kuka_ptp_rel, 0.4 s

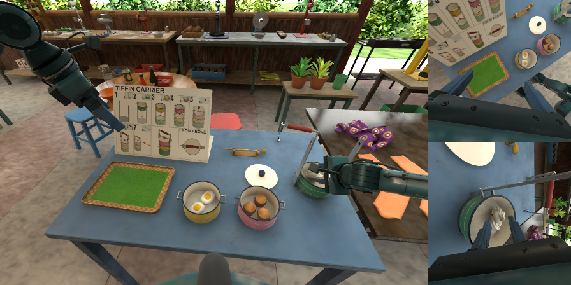R joints 82 68 -114 103 28 -36 -13, 536 -365 895, 68 -3 -73, 73 -2 68, 38. L joints 95 60 -75 98 100 -86 -10, 501 255 1152, 23 -31 -92, -77 -64 2, 109. Torso joints 452. Base. Head 0 40. Camera 114 0 1390, 77 0 -64, 0 -100 0

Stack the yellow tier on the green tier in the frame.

R: PTP_REL {A1 1.15, A2 2.34, A3 0.17, A4 3.35, A5 0.70, A6 -1.57, A7 -1.15}
